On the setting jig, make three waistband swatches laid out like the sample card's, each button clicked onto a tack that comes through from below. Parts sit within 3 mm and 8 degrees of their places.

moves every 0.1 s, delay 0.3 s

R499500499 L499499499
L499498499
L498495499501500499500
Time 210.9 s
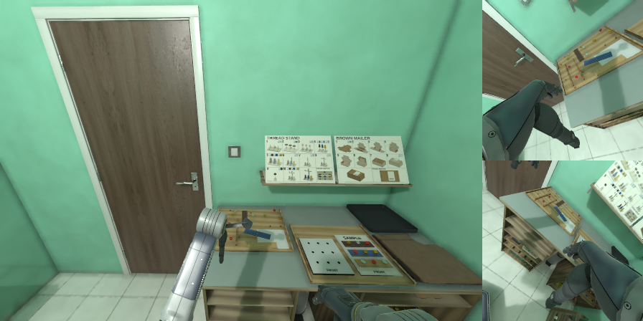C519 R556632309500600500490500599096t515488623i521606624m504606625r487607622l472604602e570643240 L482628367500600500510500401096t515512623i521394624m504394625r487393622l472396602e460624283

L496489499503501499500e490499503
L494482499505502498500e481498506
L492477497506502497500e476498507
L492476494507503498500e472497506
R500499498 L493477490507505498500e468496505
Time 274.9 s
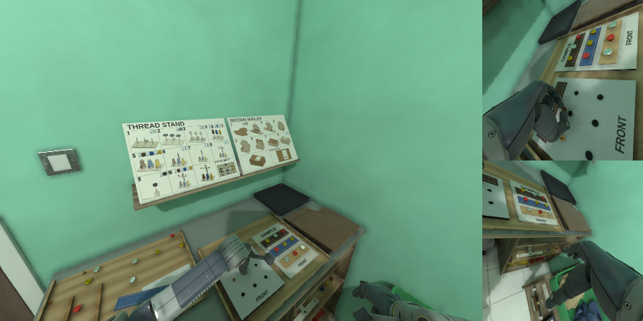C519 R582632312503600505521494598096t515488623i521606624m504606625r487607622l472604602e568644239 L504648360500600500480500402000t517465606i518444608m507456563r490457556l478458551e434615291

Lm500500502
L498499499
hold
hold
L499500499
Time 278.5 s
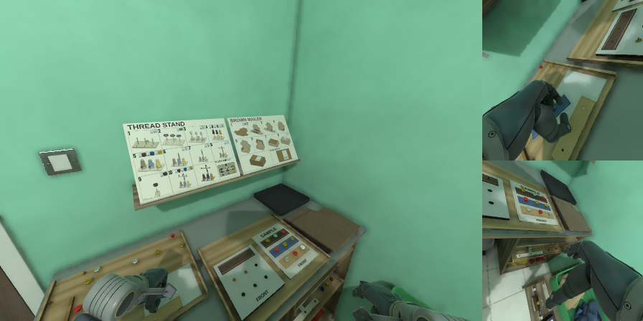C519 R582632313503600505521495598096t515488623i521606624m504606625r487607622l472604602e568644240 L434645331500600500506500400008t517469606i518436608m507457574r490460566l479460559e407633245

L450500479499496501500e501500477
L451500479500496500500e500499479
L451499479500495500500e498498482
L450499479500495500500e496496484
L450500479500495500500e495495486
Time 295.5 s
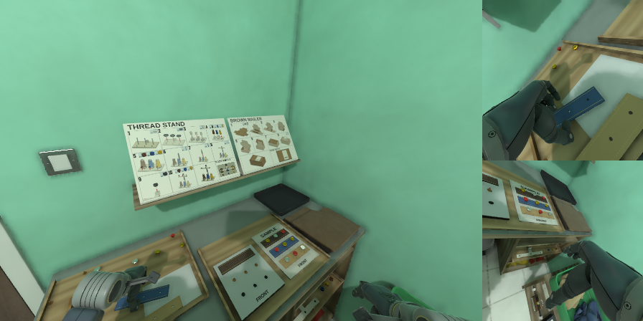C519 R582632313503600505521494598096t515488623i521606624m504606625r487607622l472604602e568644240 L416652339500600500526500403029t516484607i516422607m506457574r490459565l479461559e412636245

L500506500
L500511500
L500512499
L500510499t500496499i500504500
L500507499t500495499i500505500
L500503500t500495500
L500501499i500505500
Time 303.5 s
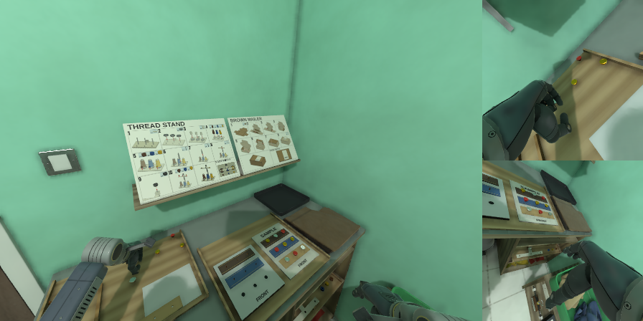C519 R582632312503600505521494598096t515488623i521606624m504606625r487607622l472604602e568644240 L401645360503600501532500405008t517470606i518436608m506457575r490460566l478461560e404624262

L447499500500504501500e486483503
L447500499500504501500e487481506
L448500499500504501500e488478509
L450503500501504502500e489476512
L455508500500503502500
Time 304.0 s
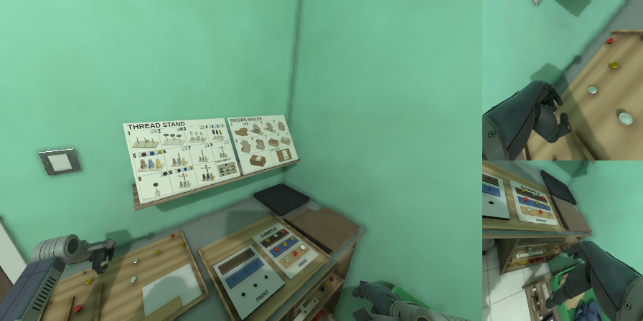C519 R582632312503600505521494598096t515488623i521606624m504606625r487607622l472604602e569643240 L370645360502600500524500403008t517470606i518436608m506457575r490460566l478461560e395616262

L469514499500503501500
L485518499500503501500
L495512499
hold
L501499499
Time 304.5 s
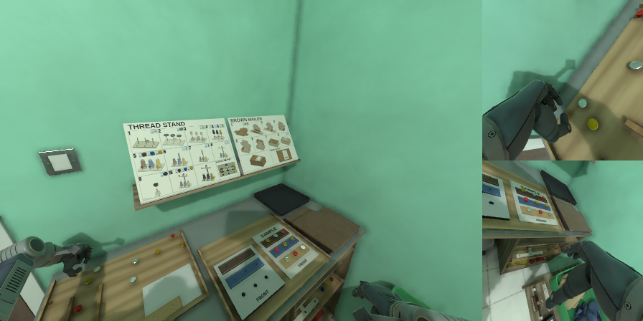C519 R582632312503600505521494598096t515488623i521606624m504606625r487607622l472604602e569644239 L348650361501600500518500402008t517470606i518436608m506457575r490460566l478461560e391604269

hold
L501500499
L501505499
L502510499
L502511499
L501509499t500496501i501505500
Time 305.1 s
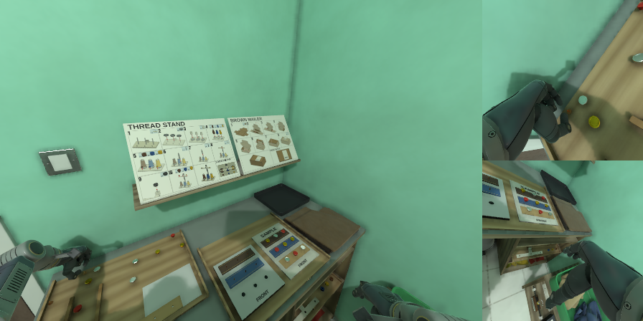C519 R582632312503600505521494598096t515488623i521606624m504606625r487607622l472604602e569644239 L347653361500600500517500401008t517470606i518436608m506457575r490460566l478461560e391603270

L501506499
L501503499t500496500i501506500
Li500505500
L501502498t500498500i500505500
Lt500498500i500505500
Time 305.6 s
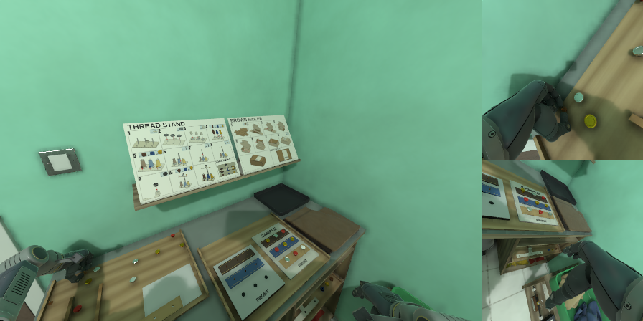C519 R582632312503600505521494598096t515488623i521606624m504606625r487607622l472604602e569644239 L347658361500600500517500401004t517467607i518439608m506457575r490460566l478461560e392604271

Lt500498500i501505500
Lt500501499i500502499r500500499l500500499
Lt501498497i501504497m500500498r500500498l501500498
L501501497t501494496i501506496m500500497r500500497l501500497
L501491497500501500500m500500497r500500497
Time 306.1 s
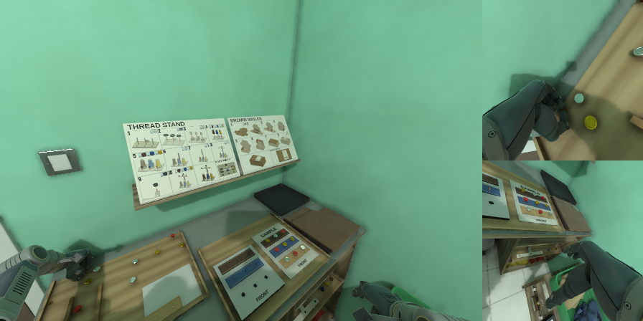C519 R582632312503600505521494598096t515488623i521606624m504606625r487607622l472604602e568644239 L347657361500600500517500401000t517465607i518443609m506457575r490460566l478461560e392604271

L504480497t500493497i501507497m500500497r500500497l501500497
L518472497500502500500i501506497m500500497r500500497
L534472495500503500500t501496498i501504498m500500497r500500497l500500498
L545479493500503500500t501496498i501503498m500500497r500500497l500500498
L551488493500504500500i501504498m500500497l500499498e506520484
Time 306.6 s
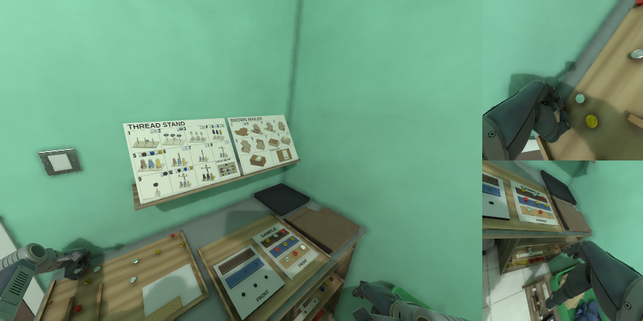C519 R582632312503600505521495598096t515488623i521606624m504606625r487607622l472604602e569644239 L347654360500600500516500401000t518465606i519444608m506457571r490460563l479461557e392605269

L554494493499504500500t501495498i501505498m500500497r500499498l500499498e508519487
L554497493499503500500t501494497i501505497m500500497r500499498l500499498e510519490
L554499493500503499500t501493497i501506497e512518492
L554499493500504499500t501492496i501507496m500499498r500499498l500499499e513516494
L554499492500504500500l500499499e513514496
